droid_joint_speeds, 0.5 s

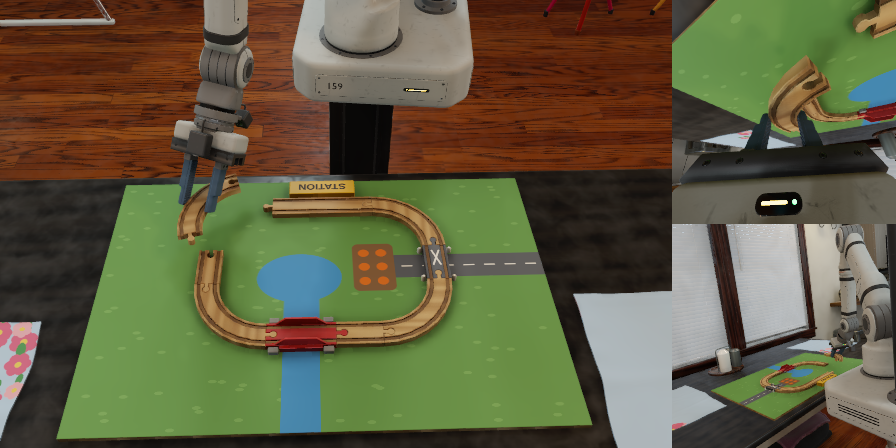R joints 35 34 137 -21 -31 5, 482 -241 77, 61 -19 -77, 29 96 0, 38. Torso joints 509. Camera 1204 45 828, -68 -6 -74, -8 100 0

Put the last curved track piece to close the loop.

[-0.35, 0.14, 0.12, 0.92, -0.25, -0.15, 0.74, 0.000]
